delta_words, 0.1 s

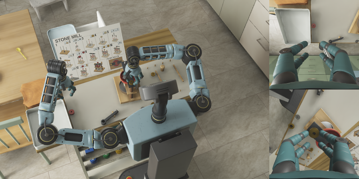R -1 1453 1028, 0 100 0, -85 0 52, 25, tips 18 -21 131, 19 20 131, -19 19 131, -19 -19 131. L -347 1349 869, 1 100 0, 93 -1 37, 31, tips 19 23 131, 19 -24 131, -19 -24 131, -19 24 131. Base. Camera 1649, 0 83 55, 100 -1 0

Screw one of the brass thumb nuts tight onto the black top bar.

R right 5 near 5 cw 20 close 18t500510496i500483493m500484494r500516493 L right 0 open 1t500500500i500500500m500500500r500500500 B500500500
